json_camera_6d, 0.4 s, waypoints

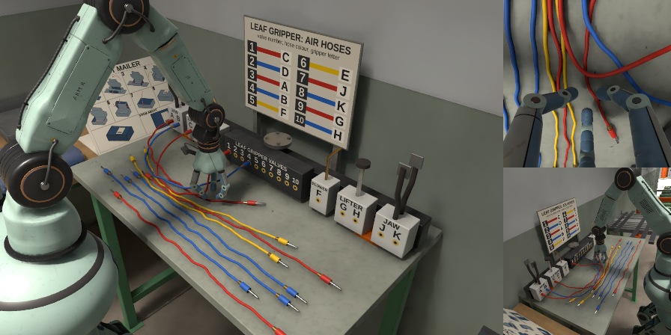R -115 72 1200, 0 84 54, 90 -24 37, 31, tips 0 -23 146, 20 12 146, -20 12 147. Base. Camera 752, 0 -84 -54
{"arm": {"position": [-0.115, 0.072, 1.200], "rotation": [-0.446, -0.481, 0.755, 0.895, -0.243, 0.374], "gripper": 0.031, "thumb": [0.000, -0.023, 0.146], "index": [0.020, 0.012, 0.146], "middle": [-0.020, 0.012, 0.147]}, "base": [0.000, 0.000, 0.000]}

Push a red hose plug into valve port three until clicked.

{"arm": {"position": [-0.083, 0.057, 1.183], "rotation": [-0.620, -0.418, 0.664, 0.784, -0.371, 0.497], "gripper": 0.030, "thumb": [0.000, -0.023, 0.146], "index": [0.020, 0.012, 0.146], "middle": [-0.021, 0.012, 0.146]}, "base": [0.000, 0.000, 0.000]}
